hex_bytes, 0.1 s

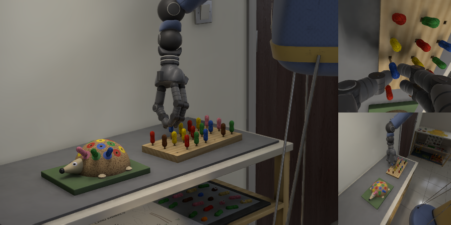R -15 466 1713, -4 92 -38, 71 -24 -66, 8, tips 0 -14 177, 15 13 178, -15 20 178. Base. Camera 1357, -1 25 97, 100 3 0

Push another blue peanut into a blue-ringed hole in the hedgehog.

7238587A38228197E5FFF800800800800800800800800800800801803
